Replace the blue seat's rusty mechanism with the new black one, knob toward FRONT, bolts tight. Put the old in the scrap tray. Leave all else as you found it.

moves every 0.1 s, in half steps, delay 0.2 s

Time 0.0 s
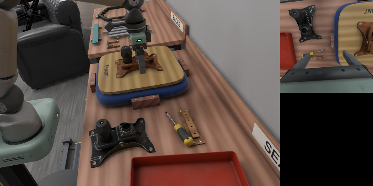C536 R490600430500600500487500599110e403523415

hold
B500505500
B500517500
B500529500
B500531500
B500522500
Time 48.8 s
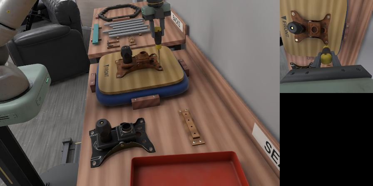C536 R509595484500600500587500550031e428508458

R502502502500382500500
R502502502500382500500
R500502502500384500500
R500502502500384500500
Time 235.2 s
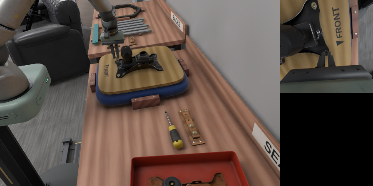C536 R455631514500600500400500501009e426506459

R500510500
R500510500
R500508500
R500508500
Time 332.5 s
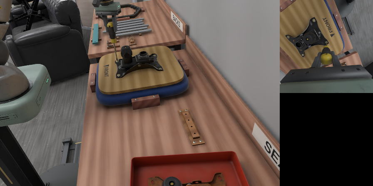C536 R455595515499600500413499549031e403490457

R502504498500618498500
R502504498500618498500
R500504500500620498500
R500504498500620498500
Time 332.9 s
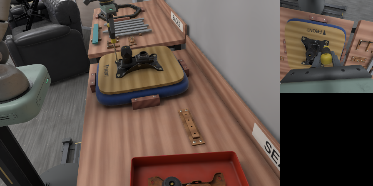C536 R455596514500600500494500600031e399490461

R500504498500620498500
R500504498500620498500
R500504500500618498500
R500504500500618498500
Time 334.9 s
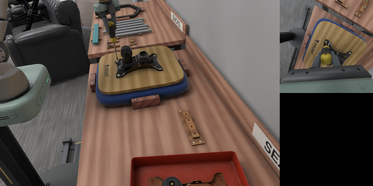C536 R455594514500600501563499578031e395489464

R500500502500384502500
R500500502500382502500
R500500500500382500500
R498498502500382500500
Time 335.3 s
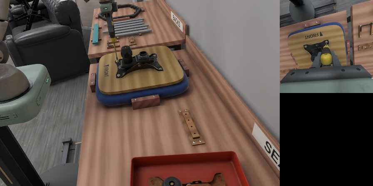C536 R455594514500600500478500598031e400489460

R498498502500382500500
R500500500500384500500
R498500500500384500500
R498500500500382500500
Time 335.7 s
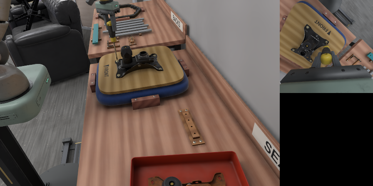C536 R455594515500600500410500543031e404490456

R498500500500382500500
R498500500500382500500
R498500498500384500500e516504486
R498500498500384500500
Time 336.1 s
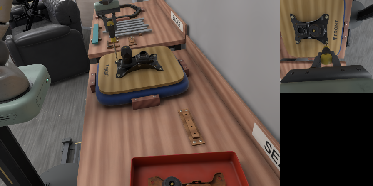C536 R455594515500600500415500447031e408490452

R498500500500382500500
R500500498500382500500
R502500498500382500500
R500500498500384500500
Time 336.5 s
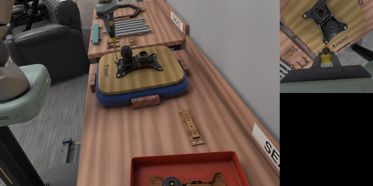C536 R454594515500600500489500401031e413492447

R500500498500384500500
R500500498500390500500
R500508500500432502500
R500514500500478502500
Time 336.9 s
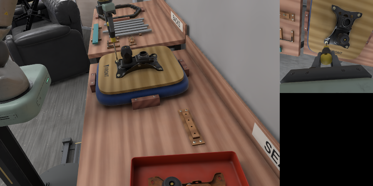C536 R454594514501600500561500421031e418494442

R500510500500496500500
R500504500
hold
hold
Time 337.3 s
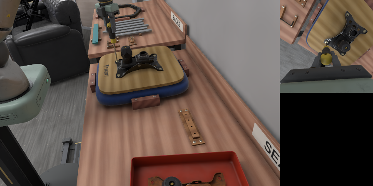C536 R455596514500600500576500435031e420495442

hold
R500504500500550500500
R500504500500600500500
R498504502500618498500
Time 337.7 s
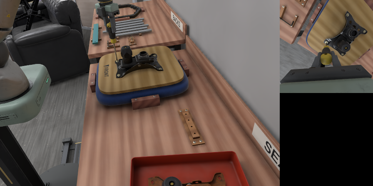C536 R455596514500600500566500425031e419495443

R500504502500620498500
R500504502500622500500
R502504502500622500500
R502504502500620500500
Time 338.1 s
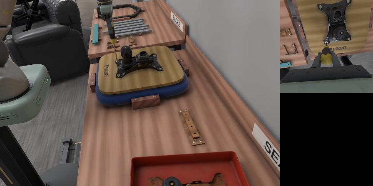C536 R455596514500600500483500401031e413492448

R502504502500620500500
R502504502500620500500
R502504502500620498500
R502504500500620498500
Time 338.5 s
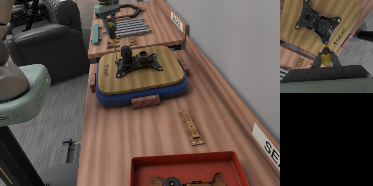C536 R455596515499600500413499452031e409491452

R502504500500620500500
R502504500500622500500
R502504500500620498500
R502504500500620498500
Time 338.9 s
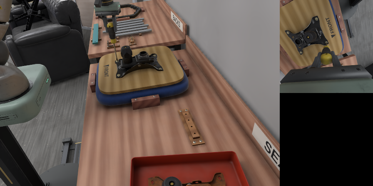C536 R455596515499600500408499538031e404490457

R502504498500620500500e475500526
R502504498500620500500
R500504498500620498500
R500504498500620500500
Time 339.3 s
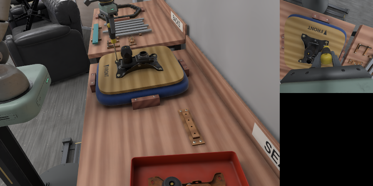C536 R455596514499600501472499596031e399490461

R502504498500622500500
R500504500500622500500
R500504500498620498500
R500504500500620498500
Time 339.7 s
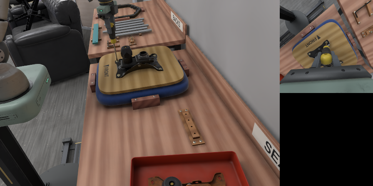C536 R455596514500600501558500581031e395490465

R500504498500620500500
R500504498500620500500
R498504500500620498500
R498504500498620498500
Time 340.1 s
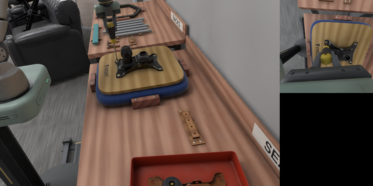C536 R455596514500600501600500494031e391491470

R500502500500612500500
R500496500500572500500
R500490500500518498500
R500488500498456498500
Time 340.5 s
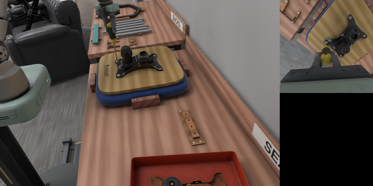C536 R455596514500600500577500437031e387492474

R502494500500408500500
R502498500500386502500
R502500500500382500500
R502498500500382500500
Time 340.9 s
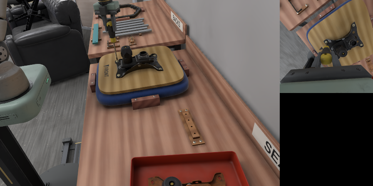C536 R455594514500600500600500500031e389491470

R502500500500384500500
R502500500500384502500
R500500502500382502500
R500498502500382500500
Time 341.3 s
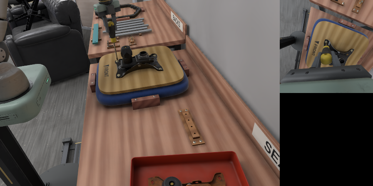C536 R455594514500600500571500570031e394490465

R500498502500382500500e512498486
R500500502500382500500
R500502502500384500500
R500500500500384500500
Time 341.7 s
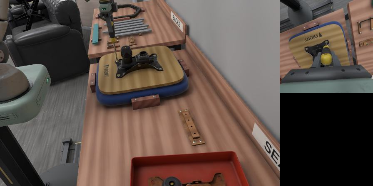C536 R455594514500600500478500597031e398489462

R500498500500382500500
R500498502500382500500
R498500502500382500500
R498500500500384500500
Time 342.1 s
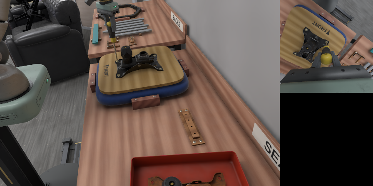C536 R455594515500600500415500553031e402489458

R498500500500384500500
R498500500500382500500
R498500500500382500500
R498500498500382500500
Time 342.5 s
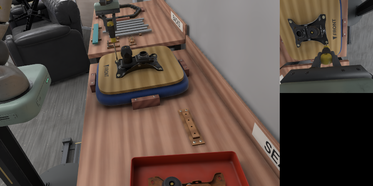C536 R455594515500600500406500467031e406490454

R500500498500384500500
R500500498500384500500
R500500500500382500500
R500500500500382500500
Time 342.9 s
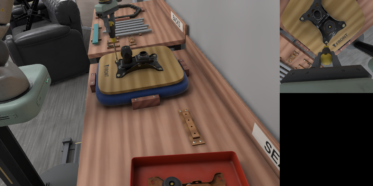C536 R455594514500600500477500403031e411491449

R500500498500384500500e519506481
R500500498500384500500
R500500498500390500500
R500508500500432500500
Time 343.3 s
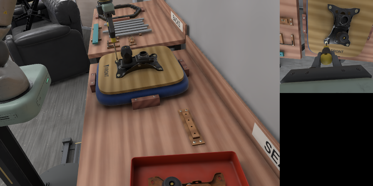C536 R455594514500600500553499415031e416493445

R500514500500476500500
R498510500
hold
R500504500500502500500
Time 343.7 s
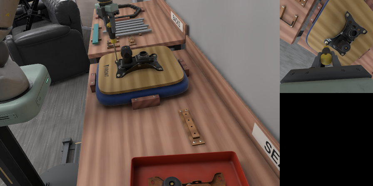C536 R454596514500600500576500435031e419494443

hold
hold
R500504500500550500500
R500504500500600500500
R500504502500618500500
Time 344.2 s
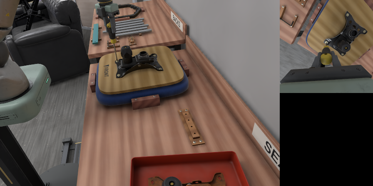C536 R455596514500600500557500418031e418494444

R500504502500620500500
R500504502500620500500
R500504502500620500500
R500504502500620500500
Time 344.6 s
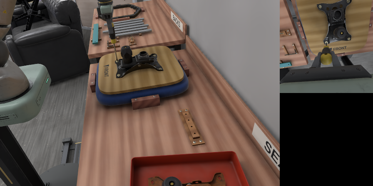C536 R455596514500600500483500401031e413492449

R500504502500620500500
R500504500500620500500
R502504500500620500500
R502504500500620500500
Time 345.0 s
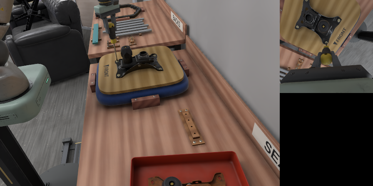C536 R455596515499600500408500462031e408491453

R502504502500620500500
R502504500500620500500
R502504500500620500500
R500504500500620498500
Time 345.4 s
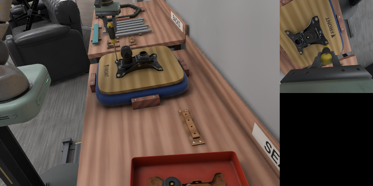C536 R455596515499600500408499538031e404490457

R500504500498620498500e474502528
R502504500500622500500
R502504498500622500500
R500504498500620500500
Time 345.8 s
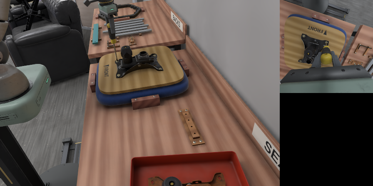C536 R455596514499600500473499596031e399490462

R500504498500620498500
R500504500500620500500
R500504500500620500500
R500504500498620500500
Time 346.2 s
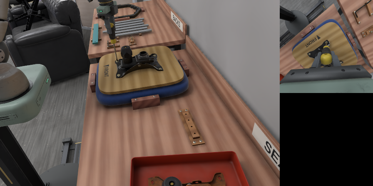C536 R455596514500600501558500581031e395490466

R498504500500620498500
R498504498500620498500
R500504500500620500500
R500504500500620500500e475512534
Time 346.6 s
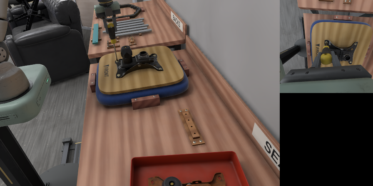C536 R455596514500600500600500505031e390491471

R498504500498612500500
R498496500498570498500
R500490500500518500500
R502488498500456500500
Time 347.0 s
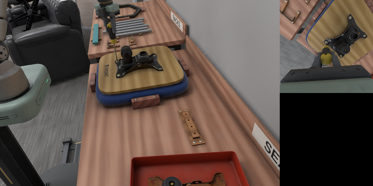C536 R455596514500600500578500437031e385493476

R502494500500406500500
R502498502500386500500
R502498500500384500500
R500500500500384500500
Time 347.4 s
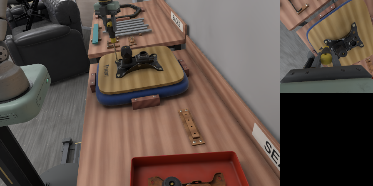C536 R455595514500600500600500500031e388491472

R500500500500382500500
R500500500500382500500
R500500502500384502500
R500500502500384502500
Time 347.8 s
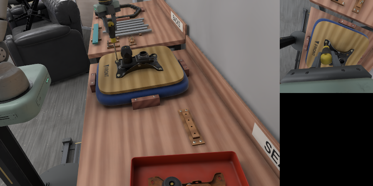C536 R455595514501600500571500571031e393490467

R502498502500382500500
R500498502500382500500
R500500502500384500500
R500500500500384500500
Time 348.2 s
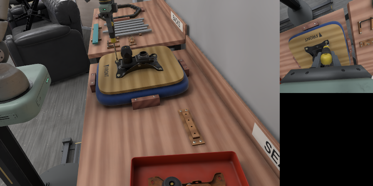C536 R455595514500600500489500599031e398489462

R500500500500382500500
R498500500500382500500
R498500502500382500500
R498498500500384500500e514502488
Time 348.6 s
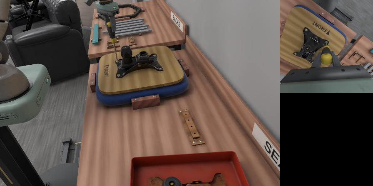C536 R455595515500600500415500553031e402489458

R500500500500384500500
R498500500500382500500
R500500498500382500500
R500500498500382500500
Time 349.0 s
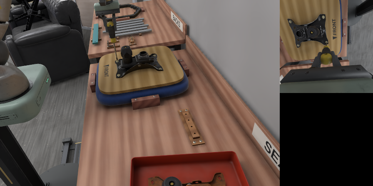C536 R455595515500600500405500467031e405490455

R498500500500382500500
R498500500500382500500
R500500498500382500500
R500500498500382500500
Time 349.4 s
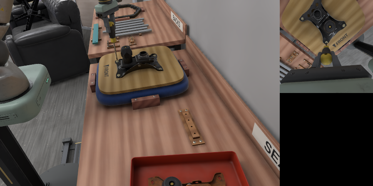C536 R454595515500600500467500406031e410491450

R500500498500384500500
R500500500500384500500
R502500500500390500500e520510483
R502508500500432500500
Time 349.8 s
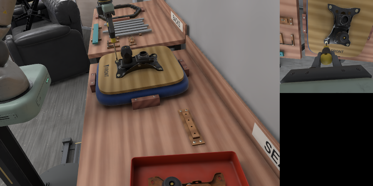C536 R455595514500600500553500415031e416493445

R500514500500476500500
R498510500
hold
hold
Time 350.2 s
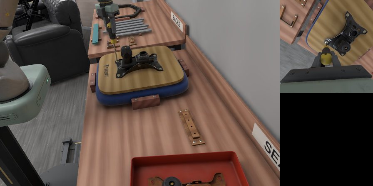C536 R455596514500600500576500435031e418494444

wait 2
R500504500500552500500
R500504500500602500500
R500504500500618500500
R500504500500618500500
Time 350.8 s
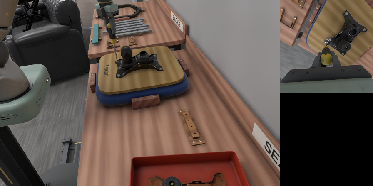C536 R455596514500600500557500418031e415493446

R500504502500620500500
R500504502500620500500
R500504502500620500500
R500504500500620500500
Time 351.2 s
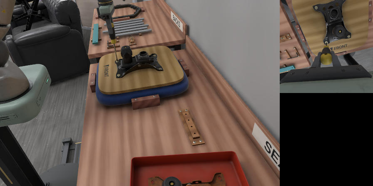C536 R455596514500600500472500404031e410491451

R500504500500620500500
R500504502500620500500
R502504502500620500500
R502504500500620500500
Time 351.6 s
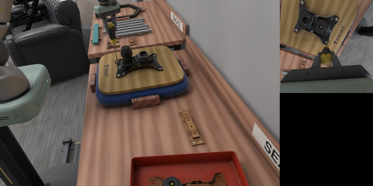C536 R455596514499600500404500472031e406490455

R502504500500622500500
R500504500500622498500
R500504500500620498500e476500528
R502504500500620500500
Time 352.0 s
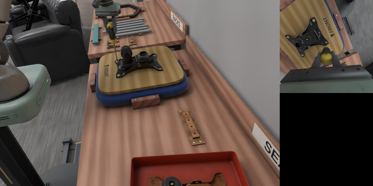C536 R455596515499600500413499549031e402490459

R502504500500620500500
R502504498500620500500
R500504498500620498500
R500504500500622498500
